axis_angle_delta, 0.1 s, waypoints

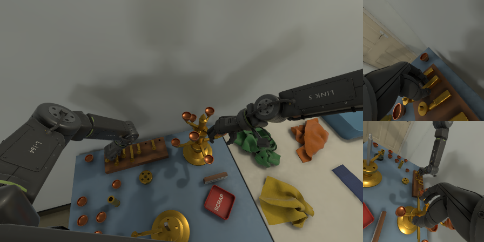R 434 -100 288, 0 0 -100, 14 99 0, 40, tips 13 13 104, 20 66 106, 5 66 105, -9 34 56, -18 33 50. L 457 348 50, 0 1 -100, 37 -93 0, 7, tips 13 -29 104, 20 -50 106, 6 -49 105, -8 -33 52, -17 -33 47. Base. Head 5 53. Camera 129 7 793, 60 5 -80, 9 -100 0

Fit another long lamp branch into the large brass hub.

right position: 0.0 0.0 0.0; rotation: -0.05 0.98 -0.17 0.1; gripper: 4.0; thumb: 0.0 0.1 0.0; index: -0.1 0.0 0.0; middle: 0.0 0.0 0.0; ring: 0.0 0.0 0.0; little: 0.1 0.0 -0.1
left position: 0.0 0.0 2.5; rotation: -0.06 -0.03 1.00 0.5; gripper: 0.0; thumb: 0.1 -1.3 -0.5; index: -0.1 0.6 -0.2; middle: -0.1 0.6 -0.3; ring: 0.0 0.0 -0.2; little: 0.0 0.0 -0.2
base: 0.1 -0.1 0.0
head: -0.2 0.0
